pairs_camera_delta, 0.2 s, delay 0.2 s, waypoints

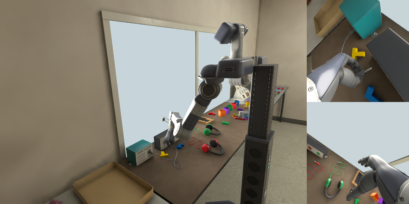R 501 -145 1456, 7 97 25, -72 -12 68, 96, tips 15 -12 123, 21 106 124, 4 106 125, -13 107 122, -28 104 102. L 142 339 1311, 30 83 46, 61 -54 58, 10, tips 14 -33 124, 24 -57 126, 6 -58 125, -10 -42 56, -22 -42 51. Base. Camera 1489, -7 -97 -25

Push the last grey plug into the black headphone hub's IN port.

R: position x=+1 y=+0 z=-1 rotation rx=+0.1 ry=+0.0 rz=+0.0 | L: position x=-18 y=-1 z=+18 rotation rx=+0.5 ry=-1.6 rz=-0.1 grip=-10 thumb thumb_x=+2 thumb_y=-17 thumb_z=-5 index index_x=-2 index_y=+9 index_z=-3 middle middle_x=+0 middle_y=+7 middle_z=-3 ring ring_x=+0 ring_y=+1 ring_z=+1 little little_x=+0 little_y=+0 little_z=+0 | base forward=+0 left=+0 turn_left=+0.0
